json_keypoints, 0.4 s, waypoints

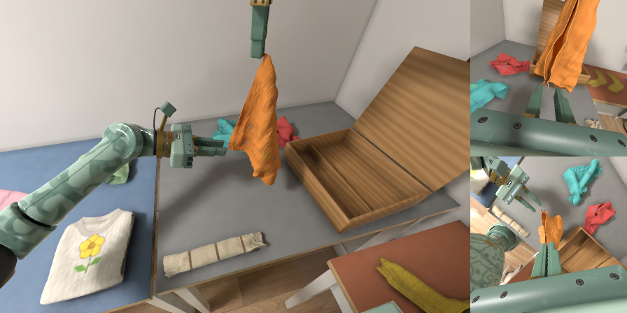R 518 -150 400, 0 0 -100, 84 -54 0, 1. L 526 -70 173, -1 -95 -30, -100 1 1, 22. Base. Head -14 46. Camera 174 -20 503, 68 -17 -72, -25 -97 0
{"right": {"points": [517.7, -150.0, 519.8, 508.7, -143.8, 399.8, 526.8, -155.5, 399.7]}, "left": {"points": [527.4, 44.5, 209.3, 505.6, -69.8, 173.4, 547.1, -70.1, 173.2]}, "base": [0.0, 0.0, 0.000], "head": [-0.251, 0.798]}

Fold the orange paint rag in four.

{"right": {"points": [517.9, -149.7, 519.5, 508.9, -143.7, 399.5, 526.9, -155.2, 399.5]}, "left": {"points": [529.1, 32.8, 197.3, 507.5, -83.6, 168.6, 549.0, -83.8, 168.4]}, "base": [-0.1, 0.1, 0.000], "head": [-0.248, 0.799]}
